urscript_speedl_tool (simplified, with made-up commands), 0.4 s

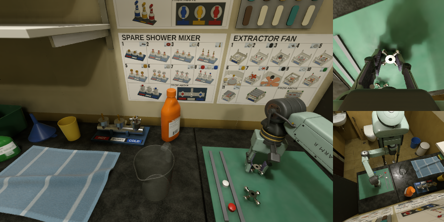R 331 458 345, 0 100 0, 94 0 -34, 38. Base. Head 10 32. Camera 492, 0 53 85, 100 0 0

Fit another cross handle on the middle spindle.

speedl(in_tool([-0.004, -0.047, -0.082, 0.00, 0.00, 0.00]), a=5)
rq_move(191)
set_base([0.000, 0.000, 0.000])
set_head([0.00, 0.00])
